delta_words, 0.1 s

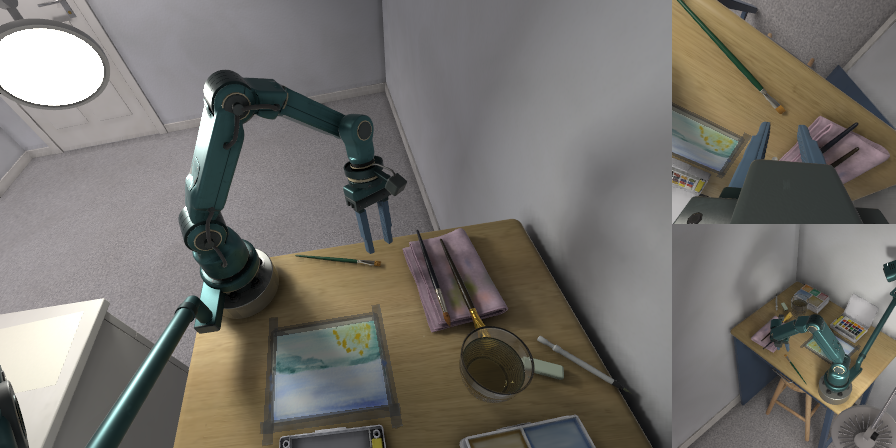R -1 545 416, 8 96 -28, 84 9 53, 34. Camera 1350, -12 75 65, 99 16 0

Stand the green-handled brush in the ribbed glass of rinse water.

R left 53 away 6 tipaway 5 ccw 11 tipleft 6
